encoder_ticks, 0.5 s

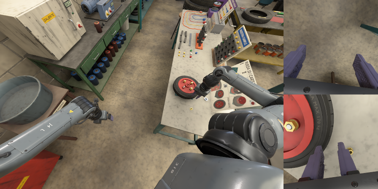R joints -67 52 55 102 -77 -17 -23, 133 -629 104, 0 0 -100, -100 1 0, 30. L joints 103 2 -130 85 -49 17 -50, 501 16 160, 0 -4 -100, -71 -71 3, 94. Torso joints 503. Base. Camera 205 -46 818, 33 -34 -88, -72 -69 0
1290,2641,2679,3209,1167,1855,1791,30,3225,2073,564,3017,1492,2238,1474,94,503,0,0,2048

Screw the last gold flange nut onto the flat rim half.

1289,2549,2647,3288,1186,1795,1120,30,3224,2072,564,3016,1492,2238,1474,94,504,0,0,2048
